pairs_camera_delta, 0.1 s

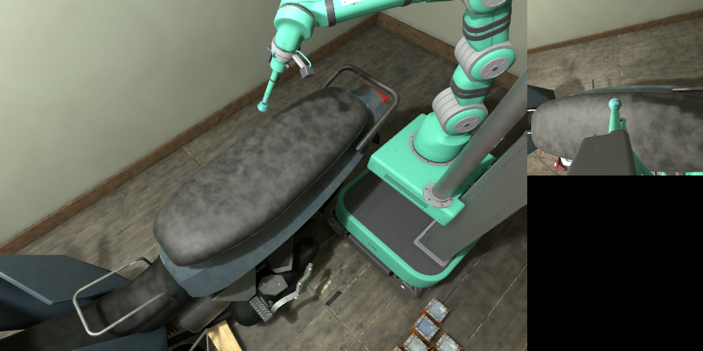R -3 -206 932, -25 46 85, 71 -52 48, 40. Camera 1538, -6 -54 -84

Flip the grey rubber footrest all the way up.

position x=+9 y=+39 z=-37 rotation rx=-1.0 ry=-1.8 rz=-0.6
